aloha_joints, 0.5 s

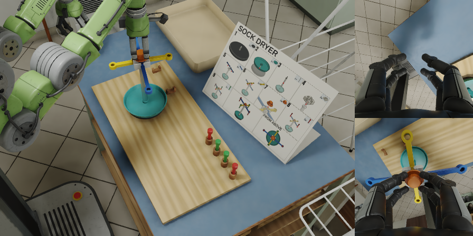R joints -28 5 87 19 124 143 -97, 507 26 285, 0 0 -100, -37 -93 0, 23, tips 19 -20 146, 18 20 147, -18 20 147, -18 -20 147. L joints 30 -25 59 78 119 148 -126, 384 375 153, 0 0 -100, 82 -58 0, 31, tips 19 24 147, 18 -24 147, -18 -24 147, -18 24 147. Torso joints 845. Base. Camera 190 -810 1108, 29 53 -80, 88 -47 0
[0.528, -0.433, 1.037, 1.363, 2.086, 2.590, -2.199, 0.25, 0.019, 0.024, 0.147, 0.018, -0.024, 0.147, -0.018, -0.024, 0.147, -0.018, 0.024, 0.147, -0.482, 0.082, 1.518, 0.325, 2.166, 2.491, -1.684, 0.19, 0.019, -0.020, 0.146, 0.018, 0.020, 0.147, -0.018, 0.020, 0.147, -0.018, -0.020, 0.147, 0.845, 0.000, 0.000, 0.000]

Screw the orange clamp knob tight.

[0.529, -0.435, 1.043, 1.361, 2.082, 2.595, -2.203, 0.25, 0.019, 0.023, 0.147, 0.018, -0.023, 0.146, -0.018, -0.025, 0.148, -0.018, 0.024, 0.147, -0.484, 0.090, 1.548, 0.270, 2.184, 2.462, -2.752, 0.19, 0.019, -0.020, 0.146, 0.018, 0.020, 0.146, -0.018, 0.019, 0.146, -0.018, -0.020, 0.146, 0.844, 0.000, 0.000, 0.000]
